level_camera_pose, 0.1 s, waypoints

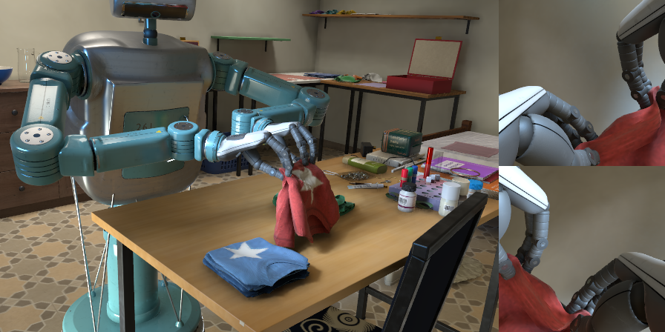R 84 281 929, 74 66 -15, 61 -75 -25, 0, tips 9 41 123, 23 51 124, 3 57 126. L 137 280 1011, 49 65 -57, -51 75 42, 2, tips 16 -38 124, 26 -54 124, 5 -57 125. Base. Camera 440, 1 28 96, 100 -4 0
R521570482574566485561425475000t500500500i500500500m500500500 L534570503549565443449575542002t500500500i500500500m500500500 B500500500

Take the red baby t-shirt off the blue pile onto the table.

R520575483574565484561425476001t509527487i497484492m502489494 L533575503549565442451576542000t503472487i494515492m500509495
